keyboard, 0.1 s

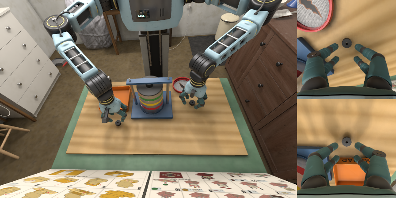R -200 548 308, 0 100 0, -100 0 0, 38, tips 19 -27 131, 19 27 131, -19 27 131, -19 -27 131. L 155 550 369, 0 100 0, 86 0 -51, 38, tips 18 27 131, 19 -27 131, -19 -27 131, -19 27 131. Base. Camera 1404, -8 81 59, 100 9 0

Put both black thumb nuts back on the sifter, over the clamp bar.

R> f4 L> f3 s1
